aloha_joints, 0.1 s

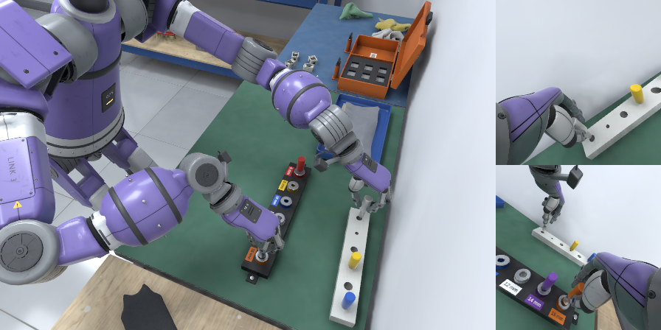R joints 72 48 -61 116 27 -76 61, 526 -158 87, 7 0 -100, 100 0 7, 12, tips 16 34 124, 24 60 125, 6 61 124, -10 43 55. L joints 90 8 -64 53 29 -61 46, 709 34 84, 7 0 -100, -100 0 -7, 12, tips 15 -34 124, 24 -60 124, 6 -62 125, -10 -42 56. Torso joints 436. Base. Camera 648 -516 731, -27 63 -73, 92 40 0
[1.577, 0.143, -1.118, 0.934, 0.504, -1.059, 0.810, 0.12, 0.015, -0.034, 0.124, 0.024, -0.060, 0.124, 0.006, -0.062, 0.125, -0.010, -0.042, 0.056, 1.254, 0.832, -1.063, 2.026, 0.473, -1.329, 1.072, 0.12, 0.016, 0.034, 0.124, 0.024, 0.060, 0.125, 0.006, 0.061, 0.124, -0.010, 0.043, 0.055, 0.436, 0.000, 0.000, 0.000]

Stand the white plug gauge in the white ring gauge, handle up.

[1.588, 0.161, -1.144, 0.968, 0.522, -1.076, 0.833, 0.00, 0.016, -0.046, 0.120, 0.023, -0.055, 0.123, 0.006, -0.055, 0.122, -0.010, -0.042, 0.056, 1.253, 0.832, -1.063, 2.026, 0.472, -1.330, 1.072, 0.00, 0.018, 0.046, 0.120, 0.023, 0.053, 0.123, 0.006, 0.057, 0.122, -0.010, 0.043, 0.055, 0.437, 0.000, 0.000, 0.000]
